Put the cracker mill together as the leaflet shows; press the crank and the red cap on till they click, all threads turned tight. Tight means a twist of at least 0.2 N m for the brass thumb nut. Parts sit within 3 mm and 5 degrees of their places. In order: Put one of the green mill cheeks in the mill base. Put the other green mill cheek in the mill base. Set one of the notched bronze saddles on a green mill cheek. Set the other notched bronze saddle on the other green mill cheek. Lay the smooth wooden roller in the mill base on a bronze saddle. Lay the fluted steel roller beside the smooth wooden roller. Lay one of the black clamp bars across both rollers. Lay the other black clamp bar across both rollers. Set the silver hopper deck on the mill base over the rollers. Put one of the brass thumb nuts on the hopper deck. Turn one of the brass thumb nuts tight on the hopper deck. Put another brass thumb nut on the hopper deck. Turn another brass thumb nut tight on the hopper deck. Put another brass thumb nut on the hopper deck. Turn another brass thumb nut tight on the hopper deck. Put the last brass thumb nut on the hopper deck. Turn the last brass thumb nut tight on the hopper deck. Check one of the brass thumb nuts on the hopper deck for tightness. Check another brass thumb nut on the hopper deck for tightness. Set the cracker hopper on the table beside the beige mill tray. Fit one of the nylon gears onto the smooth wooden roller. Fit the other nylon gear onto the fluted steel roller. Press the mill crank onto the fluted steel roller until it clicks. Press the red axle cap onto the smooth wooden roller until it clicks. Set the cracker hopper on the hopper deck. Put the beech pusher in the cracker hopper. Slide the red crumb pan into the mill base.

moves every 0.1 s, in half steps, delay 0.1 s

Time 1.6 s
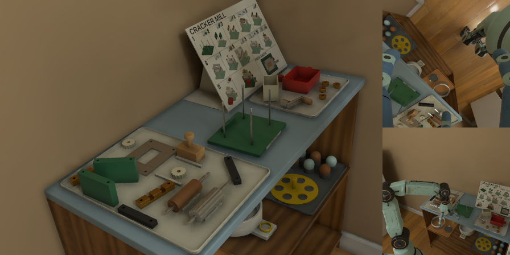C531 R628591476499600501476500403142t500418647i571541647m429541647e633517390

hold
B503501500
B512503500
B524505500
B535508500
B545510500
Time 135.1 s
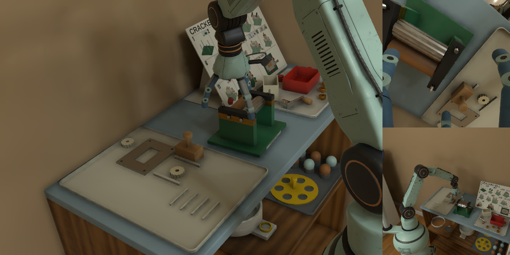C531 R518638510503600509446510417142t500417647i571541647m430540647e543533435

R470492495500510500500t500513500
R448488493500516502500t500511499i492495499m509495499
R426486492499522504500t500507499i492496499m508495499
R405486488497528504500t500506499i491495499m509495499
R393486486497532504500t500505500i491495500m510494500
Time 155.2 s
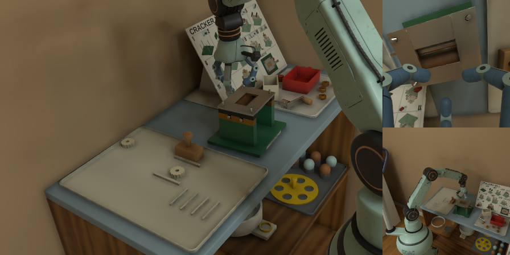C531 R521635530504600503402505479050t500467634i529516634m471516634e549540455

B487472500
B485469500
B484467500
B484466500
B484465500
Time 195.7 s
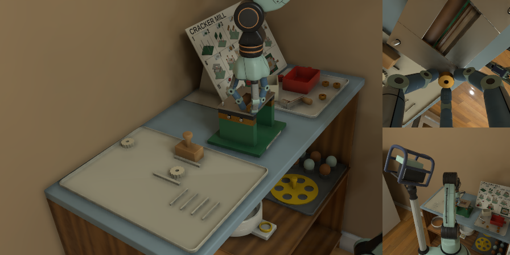C531 R529640507498600498591501460023t500480647i517510647m483510647e598528490

Rt500499500i500500499m504498500
R500500500t500503499i496498498m502499499
Rt500508496i489493494m509495495
Rt500512495i485491492m512493493
hold
R500500500500516500500
R500500500500558500500
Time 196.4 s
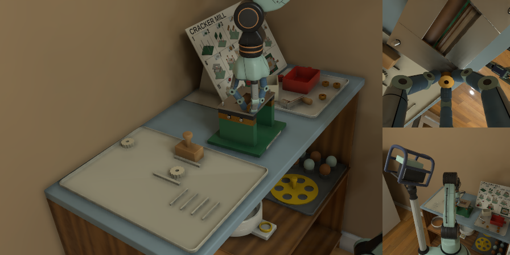C531 R529641507498600498591501458019t500482646i515509647m485508646e598528490

R500498500498592498500
R502500500498602498500t500511495i485491492m513493493
R502500500498604498500t500513494i483490491m515492492
R502498500498606498500t500514493i482489489m517491490
R500500500496606497500
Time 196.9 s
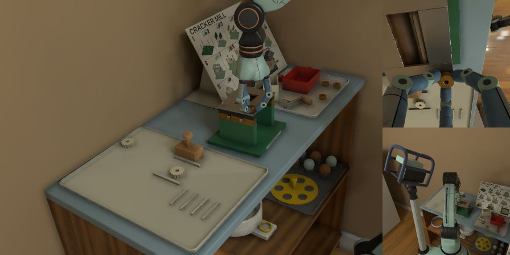C531 R529641507498600498517499401018t500483646i515509647m485508646e598528490

R500500500496606497500
R502498500498606498500
R502498500498604498500
R502498498498604498500
R500498498498606498500
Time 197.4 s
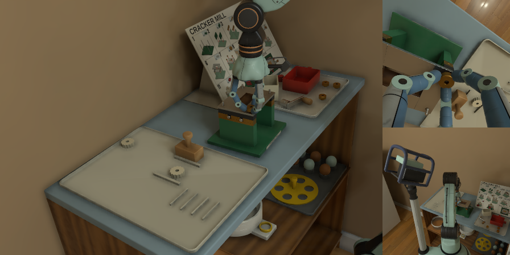C531 R529641507498600498425497434018t500483646i515509647m485508646e598529490

R500498498496604497500
R500498498496604497500
R500498498498604498500
R500498498498604498500
R500498498498604498500
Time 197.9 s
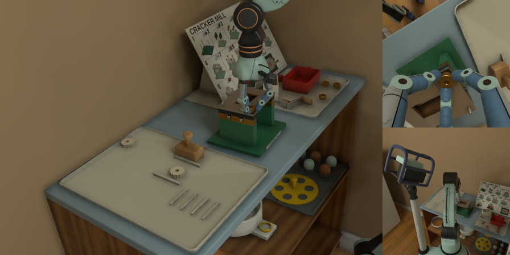C531 R529641507498600498404499527018t500483646i515509647m485508646e598529490

R500498498498606498500i483487490m518492491
R500498498498604500500
R500498498498606500500
R498498498498606498500i481488489m517492491
R498500498496604497500
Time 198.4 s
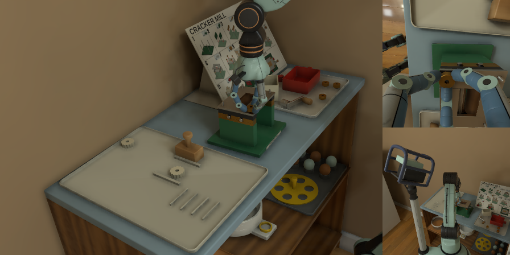C531 R529641507498600498471502596018t500483646i516508647m487509646e598529490

R498500500498606498500
R498498500498604498500
R498498500498606500500
R498500500498606500500
R498500500498604498500
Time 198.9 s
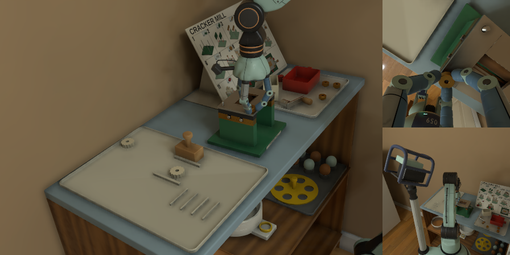C531 R529641507497600497565504576018t500483646i516508647m487509646e598528490

R498498500498604498500
R500498502498606498500
R500500502498604498500t500513494i481489489m516491491
R500500502498590498500
R500498502498550500500
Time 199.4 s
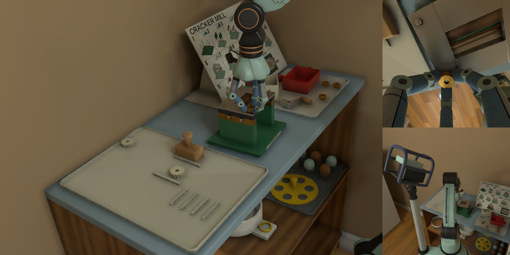C531 R529641507498600498600502492018t500483646i515508647m486508646e598529490

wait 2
Rt500512495i483490491m514493492
Rt500505498i493496497m506497497
Rt500499500i501500500m499500500
Rt500497500i502501500m498501500
R500500500t500497500i503501500m498502500
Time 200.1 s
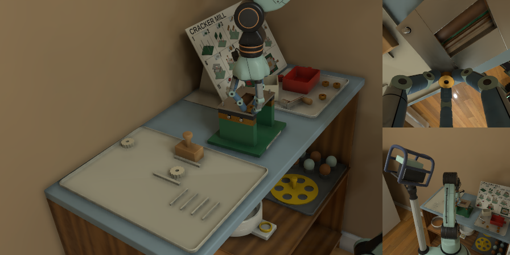C531 R529641507497600497599502485022t500480647i517510647m484509647e598528490

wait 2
Ri502501500m499500500
R500500500500498500500
R500500500502464500500i500501499m498500500
R500500500502422500500
R500500500502402502500
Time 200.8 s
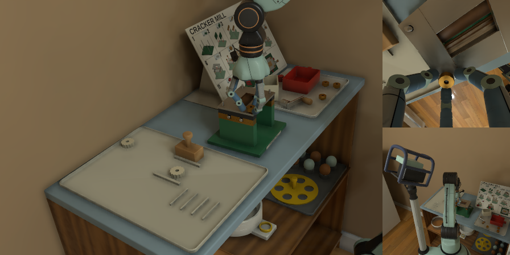C531 R529641507497600498600503497027t500479647i519511647m482510646e598528490

R500500500502396502500t500499500
R502500500502394502500
R500500500502394502500
R500500500502396502500
R500500500502396502500
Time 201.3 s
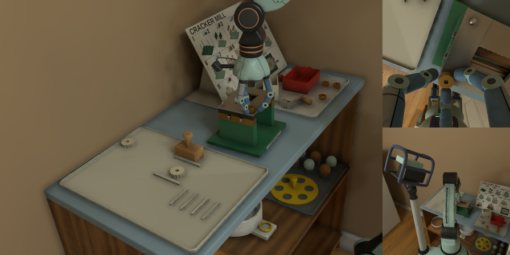C531 R529641507497600498550503587028t500478647i519511646m481511647e598528490

R500500500502396502500
R500500500502396502500
R500500500502396502500
R500500500502396502500
R500500500502394502500
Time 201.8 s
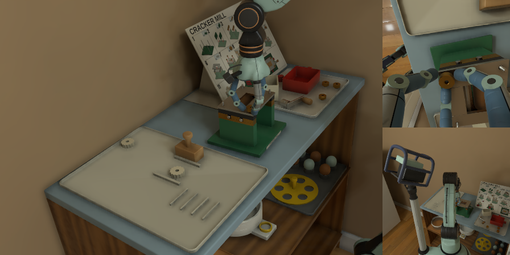C531 R529641507497600498454501589028t500478647i519511646m481511647e598528490

R500500500502396502500
R500500500502398502500
R500500500502396502500
R500500500502396500500
R500500500502394500500
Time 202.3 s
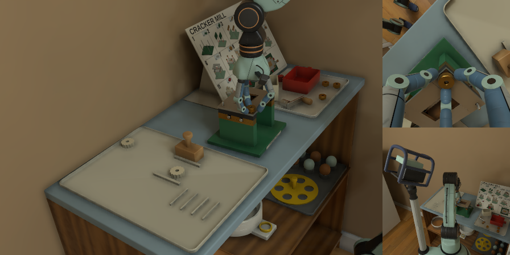C531 R529641507497600497402498521028t500478647i519511646m481511647e598528490

R500500500502398502500
R500500500502396502500
R500500500502394502500
R500500500502394502500
R500500500502396502500
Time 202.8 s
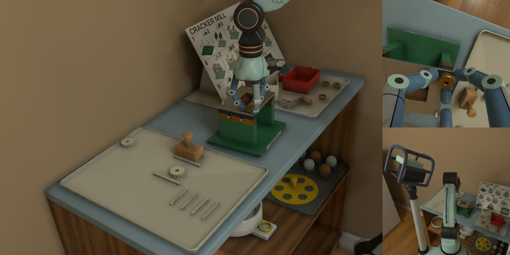C531 R529641507498600497438497421028t500478647i519511646m481511647e598529490

R500500500502396502500
R500500500502396502500
R500500500502396502500
R500500500502394502500
R500500500501396504500
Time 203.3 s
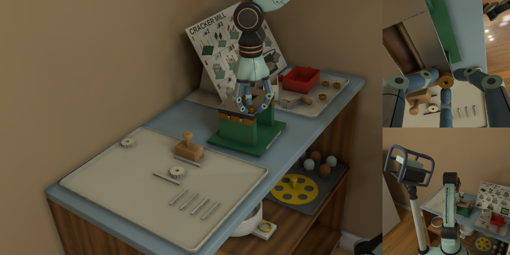C531 R529641507498600498523498403028t500478647i519511646m481511647e598529490

R500500500501396504500
R500500500502398502500
R500500500502432502500
R500500500502474500500
hold
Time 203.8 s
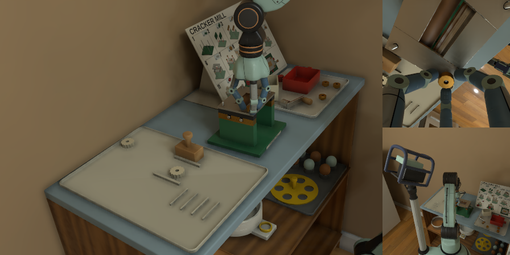C531 R529641507497600498590501456028t500478647i519511646m481511647e598529490

R500500500500500500500
hold
Rt500504500i498498500m503499500
Rt500505500i496497500m504498500
Rt500505500m504498500
Rt500501500i496498500m504498500
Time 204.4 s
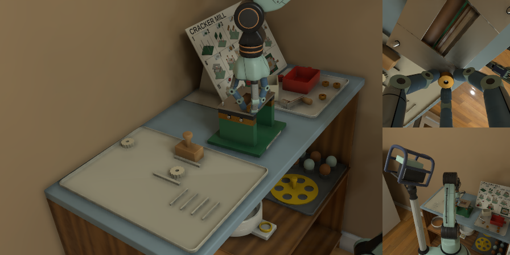C531 R529641507498600498591501458022t500481647i517510647m483509647e598528490

Rt500503499i497499499m503499499
Rt500512494i486492492m514492492
Rt500521489i476486484m523487484
hold
R500498498500504500500t500516492i480489488m519489488
R500498498498536500500m519488488
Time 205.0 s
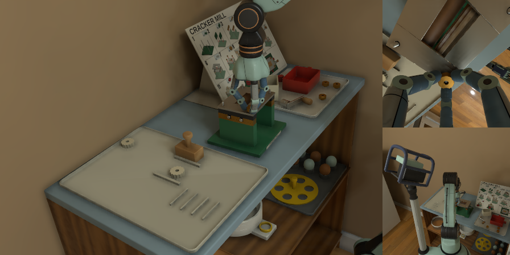C531 R529641507498600498590501457018t500483646i515508646m486509646e598529490

R500500500498576500500t500517491i479489487m520487487
R500500500498598498500t500520490i476488485m522486485
R500498498498606498500t500521488i473487482m525484482
R500498498498604498500t500522487i472487481m526483481
R500498498498602498500
